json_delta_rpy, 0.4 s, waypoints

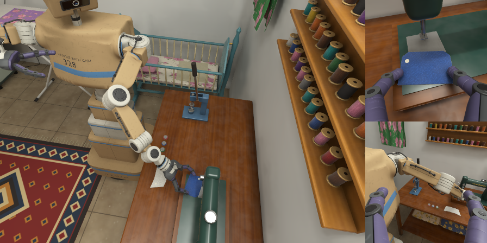R 286 15 1251, -29 94 -18, 95 30 5, 126, tips 0 -74 146, 0 74 147. L 491 611 830, 16 76 -62, 98 -21 0, 76, tips 0 45 146, 0 -48 147. Camera 832 594 1737, -60 -6 -80, -15 99 4

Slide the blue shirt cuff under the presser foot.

{"right": {"position": {"x": 0.0, "y": 0.3, "z": 0.0}, "rotation": {"roll": 0.0, "pitch": 0.1, "yaw": 0.0}}, "left": {"position": {"x": 6.3, "y": 29.5, "z": -3.1}, "rotation": {"roll": 6.7, "pitch": -1.9, "yaw": 0.0}, "grip": 0.49, "thumb": {"thumb_x": 0.0, "thumb_y": -20.4, "thumb_z": -2.9}, "index": {"index_x": 0.0, "index_y": 31.5, "index_z": -5.0}}}
